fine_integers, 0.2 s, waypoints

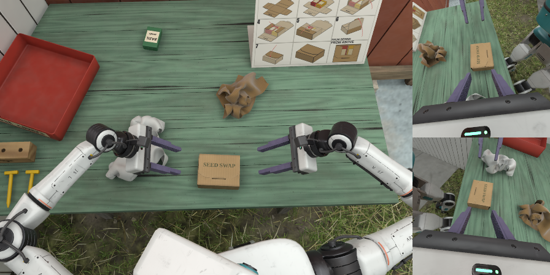R 375 -214 126, 18 62 -77, 96 -27 0, 60. L 446 39 127, -17 -62 -77, -96 27 -1, 60. Base. Camera 121 32 1144, 34 -9 -94, -27 -96 0
37453,-21384,12640,-20853,-15845,-7626,5987,44561,3907,12717,15274,-20204,5633,6016,0,0,0

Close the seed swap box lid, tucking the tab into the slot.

done
